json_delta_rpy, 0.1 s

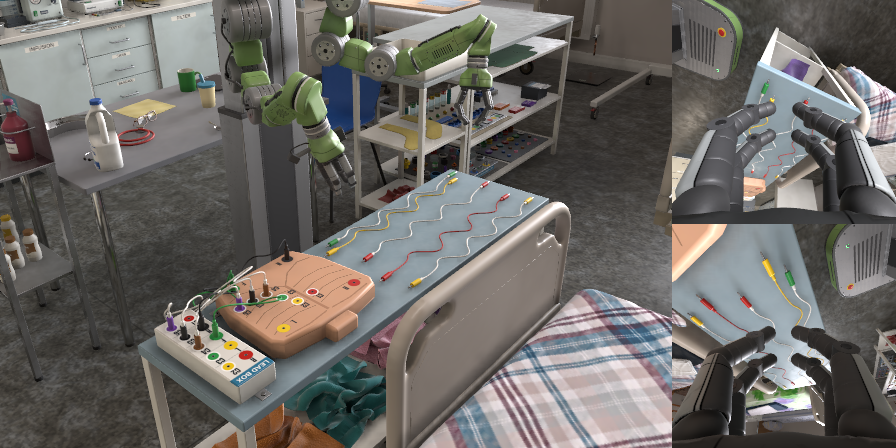R 481 -281 170, 14 31 -94, -91 42 0, 17, tips 18 -16 147, 18 16 147, -18 16 146, -18 -17 147. L 478 290 165, 13 -26 -96, 91 42 1, 17, tips 18 17 146, 18 -17 147, -18 -17 147, -18 17 147. Base. Camera 1481 -1341 855, -61 63 -48, 73 68 -3

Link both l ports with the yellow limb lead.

{"left": {"position": {"x": 0.9, "y": -8.7, "z": -8.1}, "rotation": {"roll": 6.7, "pitch": 1.6, "yaw": -1.1}, "grip": 0.28, "thumb": {"thumb_x": 0.0, "thumb_y": 1.6, "thumb_z": -0.8}, "index": {"index_x": 0.0, "index_y": -2.6, "index_z": -0.8}, "middle": {"middle_x": 0.0, "middle_y": -3.3, "middle_z": 0.0}, "ring": {"ring_x": 0.0, "ring_y": 2.3, "ring_z": 0.0}}}
